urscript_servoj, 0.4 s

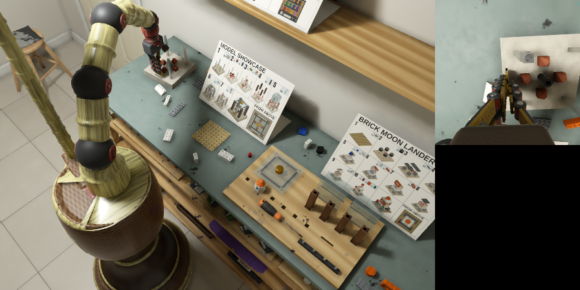R joints -43 32 26 72 0 50 -63, 525 466 84, 0 0 -100, 96 29 0, 3. Torso joints 216. Base. Camera -52 -788 1298, 35 47 -81, 79 -61 -1
servoj([-0.7567, 0.5560, 0.4591, 1.2548, -0.0026, 0.8662, -1.1068])
rq_move(249)
set_torso([0.216])
set_base([0.000, 0.000, 0.0000])

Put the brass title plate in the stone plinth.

servoj([-0.7583, 0.5639, 0.4647, 1.2546, -0.0031, 0.8534, -1.1049])
rq_move(254)
set_base([0.000, 0.000, 0.0003])
